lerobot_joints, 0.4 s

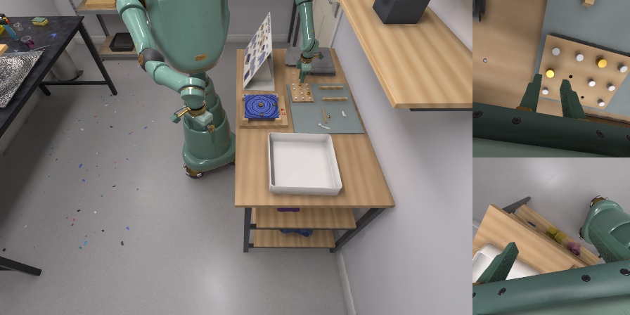R joints 65 3 -32 45 75 -127 -51, 598 -153 1058, 0 0 -100, -89 -45 0, 110. L joints 42 81 -88 87 97 -49 -92, 273 547 870, -1 0 -100, 92 -38 -1, 30. Torso joints 472. Base. Camera 1249 -270 1797, -54 22 -82, 39 92 -2
{"right_j1.pos": 65.2, "right_j2.pos": 2.6, "right_j3.pos": -32.3, "right_j4.pos": 45.2, "right_j5.pos": 75.3, "right_j6.pos": -127.3, "right_j7.pos": -50.7, "right_grip.pos": 100, "left_j1.pos": 41.8, "left_j2.pos": 81.4, "left_j3.pos": -88.1, "left_j4.pos": 86.9, "left_j5.pos": 96.8, "left_j6.pos": -49.3, "left_j7.pos": -91.6, "left_grip.pos": 27, "t1.pos": 471.6, "forward.pos": 0.0, "left.pos": 0.0, "turn_left.pos": 0.0}

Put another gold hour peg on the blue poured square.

{"right_j1.pos": 65.2, "right_j2.pos": 2.6, "right_j3.pos": -32.4, "right_j4.pos": 45.1, "right_j5.pos": 75.2, "right_j6.pos": -127.2, "right_j7.pos": -50.8, "right_grip.pos": 100, "left_j1.pos": 41.4, "left_j2.pos": 80.8, "left_j3.pos": -88.2, "left_j4.pos": 85.8, "left_j5.pos": 97.2, "left_j6.pos": -48.7, "left_j7.pos": -92.4, "left_grip.pos": 27, "t1.pos": 471.7, "forward.pos": 0.0, "left.pos": 0.1, "turn_left.pos": 0.0}
